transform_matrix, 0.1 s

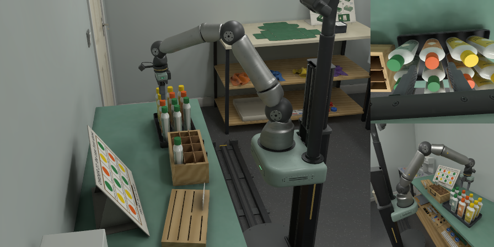R 520 -281 226, 0 0 -100, 8 -100 0, 54. Base. Camera 582 1543 1032, -8 -88 -47, -99 11 -4
matrix: 0.997 0.080 0.003 0.520 0.080 -0.997 0.002 -0.281 0.003 -0.002 -1.000 0.226; gripper: 0.054
base: 0.000 0.000 0.000

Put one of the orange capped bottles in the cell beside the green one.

matrix: 0.997 0.080 0.003 0.521 0.080 -0.997 0.000 -0.281 0.003 0.000 -1.000 0.221
